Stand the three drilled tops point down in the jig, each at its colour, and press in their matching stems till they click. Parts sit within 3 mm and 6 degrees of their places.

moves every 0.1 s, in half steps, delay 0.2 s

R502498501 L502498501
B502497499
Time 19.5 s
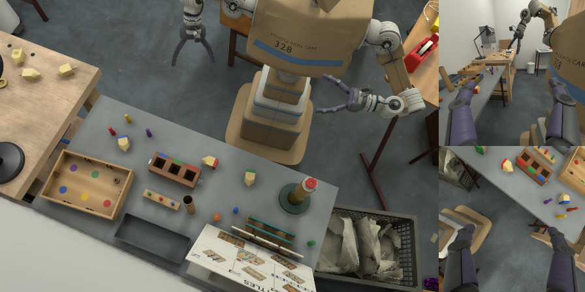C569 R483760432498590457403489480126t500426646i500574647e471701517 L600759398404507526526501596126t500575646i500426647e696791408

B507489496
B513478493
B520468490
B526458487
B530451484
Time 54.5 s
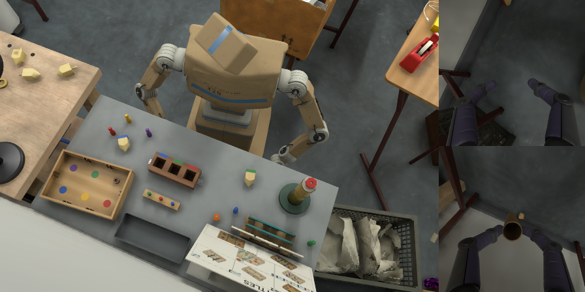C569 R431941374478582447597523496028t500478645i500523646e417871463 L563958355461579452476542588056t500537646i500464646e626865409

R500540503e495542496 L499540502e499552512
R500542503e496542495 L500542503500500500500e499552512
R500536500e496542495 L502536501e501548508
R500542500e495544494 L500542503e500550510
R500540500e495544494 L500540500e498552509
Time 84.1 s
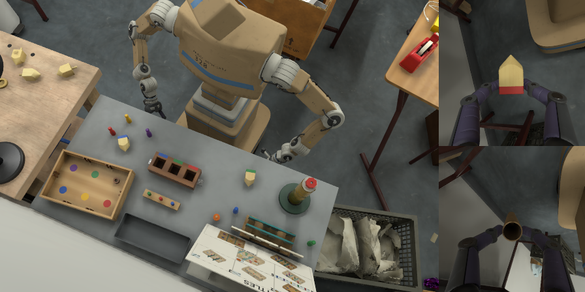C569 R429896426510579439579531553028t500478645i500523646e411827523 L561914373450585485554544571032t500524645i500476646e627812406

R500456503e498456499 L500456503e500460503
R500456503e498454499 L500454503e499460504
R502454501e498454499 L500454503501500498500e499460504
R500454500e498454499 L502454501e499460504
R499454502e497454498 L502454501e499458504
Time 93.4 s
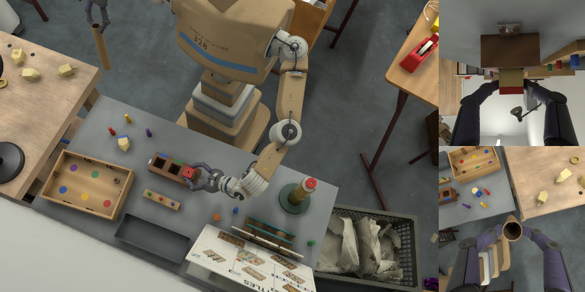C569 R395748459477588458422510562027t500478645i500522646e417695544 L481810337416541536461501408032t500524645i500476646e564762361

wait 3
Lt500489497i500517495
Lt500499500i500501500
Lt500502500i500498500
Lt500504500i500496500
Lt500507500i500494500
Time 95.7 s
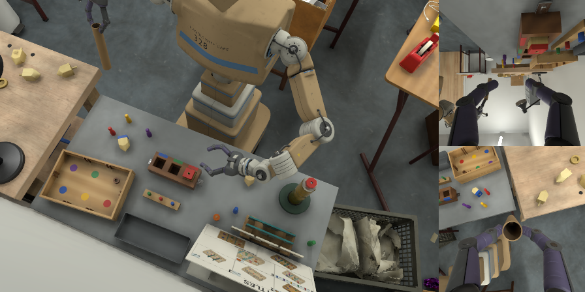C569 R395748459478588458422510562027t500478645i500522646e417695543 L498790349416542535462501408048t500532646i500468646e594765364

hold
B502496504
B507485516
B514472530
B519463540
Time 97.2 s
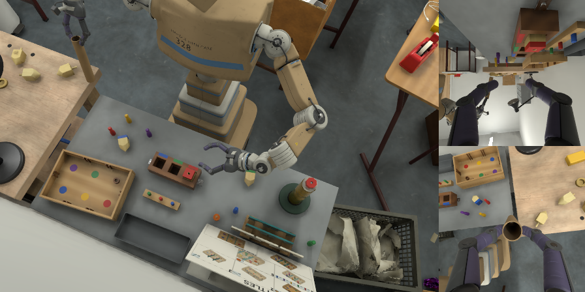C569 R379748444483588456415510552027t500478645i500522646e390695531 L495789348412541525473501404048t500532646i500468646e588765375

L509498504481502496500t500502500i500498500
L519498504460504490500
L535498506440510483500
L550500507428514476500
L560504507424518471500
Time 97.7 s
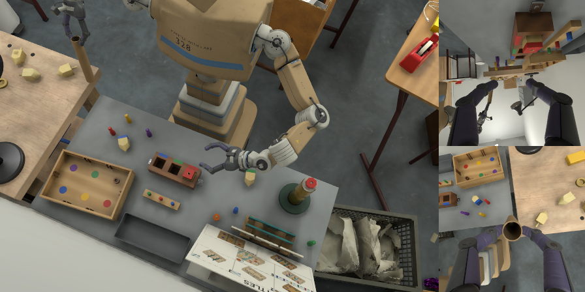C569 R379748444483588456415510552027t500478645i500522646e390695531 L497790348415549518471485406051t500534646i500467646e593762377

L564506508425522467500
L567508507429528462500e535458516
L568510506432530457500e529452514
L568512506435532454500e521442508
L566514504440534450500e514442505
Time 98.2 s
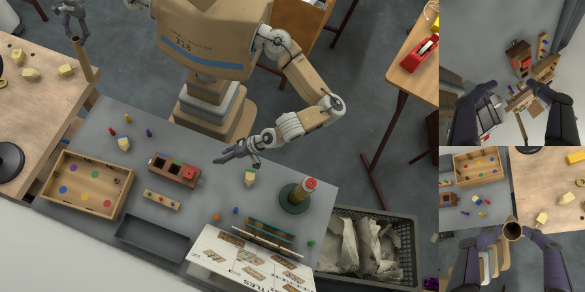C569 R379748444483588456415509552027t500478645i500522646e390695531 L514793349435575491443444440051t500534646i500466646e604752382

L566520504445536447500e504450501
Re498498499 L565520503450538443500e492452494
L564528500452540437500e476456485
L560534497458538436500e465456477
L546538495467532443500e454462471
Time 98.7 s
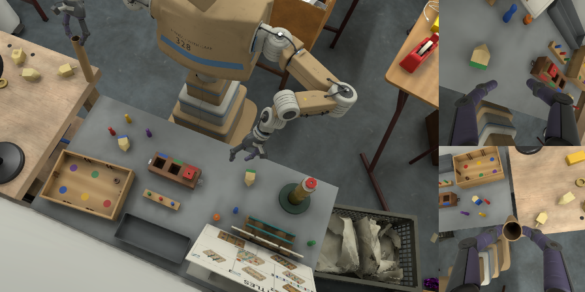C569 R379748444483588456415509552027t500478645i500522646e390695530 L532798349466587465408461491052t500534646i500466646e605739382

L534540495477526453500e445468469
L518530496489514472500e464484478
L510518497e480492490
L504508498e492498497
Le498502499
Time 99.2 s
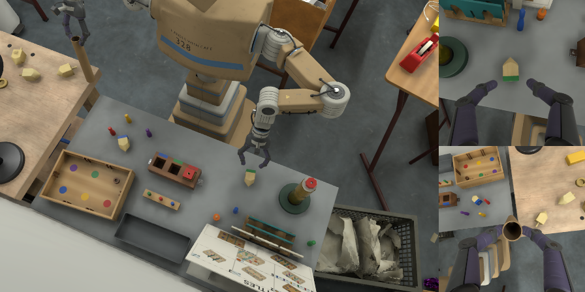C569 R379748444483588456415510552027t500478645i500522646e390695530 L541807347491587451402500518052t500534646i500466646e597733377

hold
L500498503
hold
hold
hold
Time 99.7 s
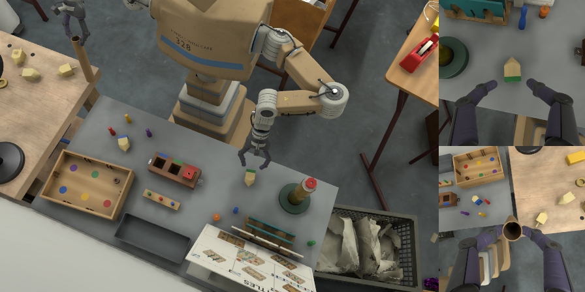C569 R379748444483588456415510552027t500478645i500522646e390695531 L542808347491587451402500517052t500534646i500466646e597733377

L499498502
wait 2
L502496501
hold
L500510497
L497532490e488502493
L496548485e483504490
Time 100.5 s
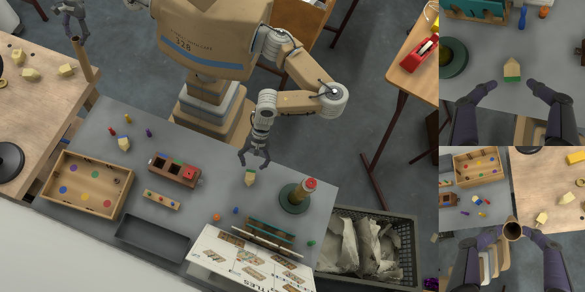C569 R379748444483588456415510552027t500478645i500522646e390695531 L541809346491587451402500517052t500534646i500466646e597734377

L498550483498500499500e489516492
L498540489
L500526493
L500514497
L500504500
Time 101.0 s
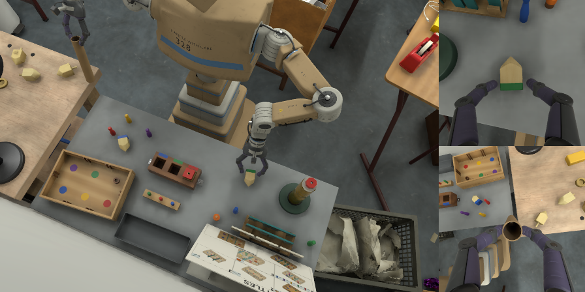C569 R379748444483588456415510552027t500478645i500522646e390695531 L540820343492587451401501517052t500534646i500466646e594737375

hold
hold
Lt500489500i500511500
Lt500494499i500508499
Lt500497500i500503500
Lt500496500i500504500
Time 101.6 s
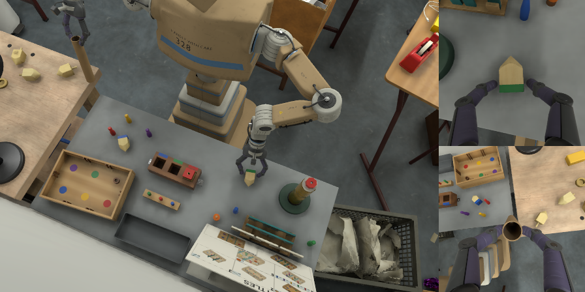C569 R379748444483588456415510552027t500478645i500522646e390695531 L540821342492587451402501517043t500530646i500470646e594738375

Lt500497501
Lt500496500
Lt500497499i500505499
Lt500488496i500518494
Lt500479492i500530488
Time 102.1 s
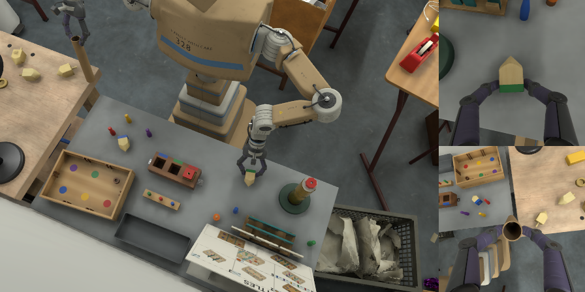C569 R379748444483588456415510552027t500478645i500522646e390695531 L540821342492587451402501517035t500526646i500474647e594738375

Lt500477491i500534485
L500486503500500503500t500476491
L498464503504498505500
L487440500508492513500
L473420500514484525500
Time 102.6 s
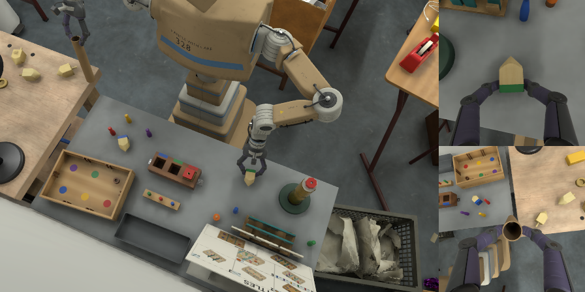C569 R379748444483588456415510552027t500478645i500522646e390695531 L540817343490587452401498516031t500524645i500476646e596736376

L454412501524476538500
L434412501534470548500
L416418500543466552500
L404430499551464553500
L398444499555464551500e470494483
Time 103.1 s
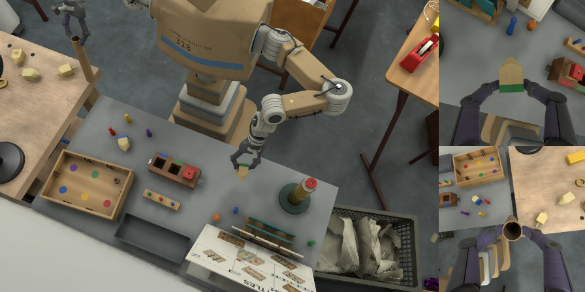C569 R379748444483588456415509552027t500478645i500522646e390695531 L526798343469590468407465491031t500524645i500476646e598729379

L394454501559464548500e461500479
L392464502562464544500
L392476502566466539500
L393488500569470534500
L393498500572472531500
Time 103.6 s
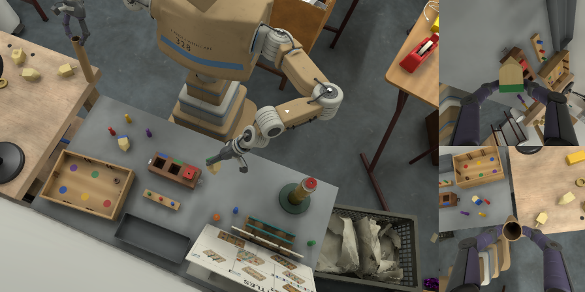C569 R379748444483588456415509552027t500478645i500522646e390695531 L498787343440580499436451440031t500524645i500476646e587730373

L393514500575474526500
L393530500576478522500
L410546500565484516500
L433560503546488512500
L463554503525492506500
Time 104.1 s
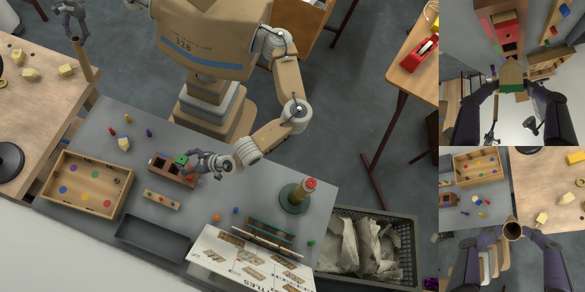C569 R379748444483588456415509552027t500478645i500522646e390695531 L471791343423556530458491410031t500524645i500476646e564744366

L486538502
L499518502
hold
L503500502
hold
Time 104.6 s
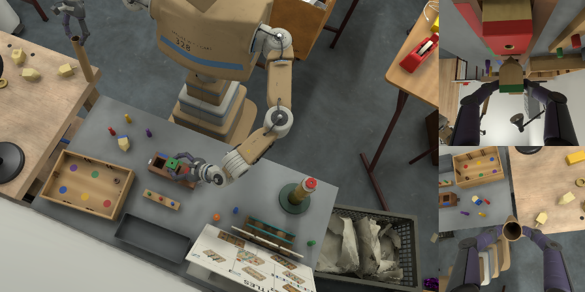C569 R379748444483588456415510552027t500478645i500522646e390695531 L466800344420550533461500408031t500524645i500476646e557751366

hold
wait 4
L503516502498502499500
L503532502
L502540501
L502534501498500499500
